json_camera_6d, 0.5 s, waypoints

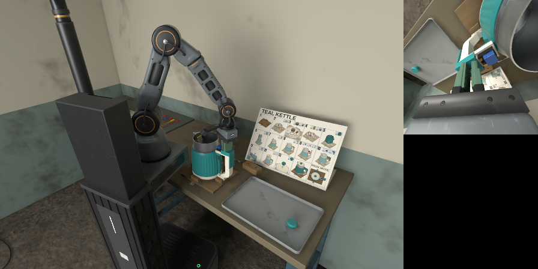R 113 58 995, 6 88 48, -37 -42 83, 8. Base. Camera 736, -6 -88 -47
{"arm": {"position": [0.113, 0.058, 0.995], "rotation": [-0.925, 0.227, -0.304, -0.375, -0.422, 0.826], "gripper": 0.008}, "base": [0.000, 0.000, 0.000]}

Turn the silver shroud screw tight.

{"arm": {"position": [0.113, 0.057, 0.994], "rotation": [-0.681, 0.383, -0.625, -0.730, -0.287, 0.620], "gripper": 0.023}, "base": [0.000, 0.000, 0.000]}
